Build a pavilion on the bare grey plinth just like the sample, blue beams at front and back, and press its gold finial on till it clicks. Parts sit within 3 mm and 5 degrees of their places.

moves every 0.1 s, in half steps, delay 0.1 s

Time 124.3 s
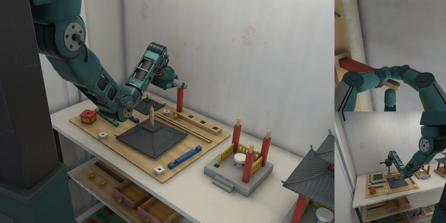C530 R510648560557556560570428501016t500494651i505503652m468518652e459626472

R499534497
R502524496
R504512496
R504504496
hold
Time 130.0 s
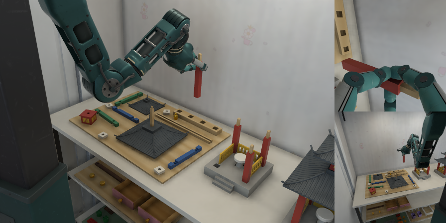C530 R525608507556556561570429501009t500494652i506503653m477513651e455594440

R528520395
R529526398
R528538400
R526550403
R522564415
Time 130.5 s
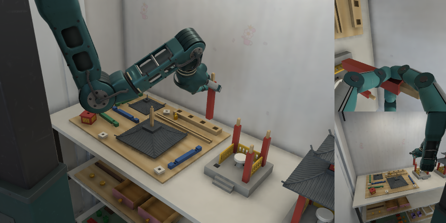C530 R533615478556556561570429501009t500494652i506503653m477513651e452595431

R519578431
R512594454498500499500
R505602476
R500588491
R498564499
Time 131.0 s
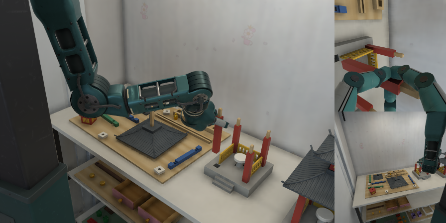C530 R536639465556556561570428501009t500494652i506503653m477513651e450595429

R499534502
R500510500
hold
hold
R509502500502496501500
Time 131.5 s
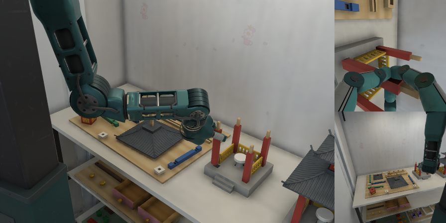C530 R536645465556556561570428501009t500494652i506503653m477513651e450595429

R515506501502492501500
R513508500
R504508500
R498506499
hold
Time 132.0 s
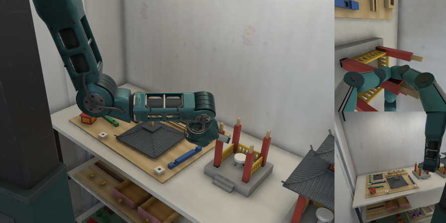C530 R539647465554556563570429503009t500494652i506503653m477513651e454594429

hold
hold
R502502501
R502504501502498501500
R502506501
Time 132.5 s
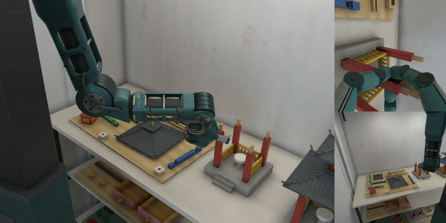C530 R539648465554556564570429503009t500494652i506503653m477513651e454594429

R500508500
hold
hold
hold
R500518500
R500532500
